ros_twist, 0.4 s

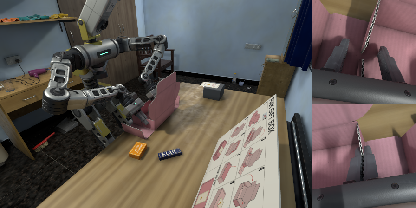R 465 -169 45, 74 -4 -67, -5 -100 0, 2. L 469 47 25, 67 -7 -74, -9 -100 0, 50. Base. Camera 835 -734 528, -42 76 -49, 89 45 -6

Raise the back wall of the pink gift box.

right_twist: {linear: {x: -0.005, y: 0.001, z: -0.004}, angular: {x: -0.01, y: -0.10, z: 0.00}}
right_gripper: {position: 0.000}
left_twist: {linear: {x: 0.002, y: -0.001, z: 0.000}, angular: {x: 0.00, y: 0.01, z: -0.01}}
left_gripper: {position: 0.026}
cmd_vel: {linear: {x: 0.000, y: 0.000}, angular: {z: 0.000}}
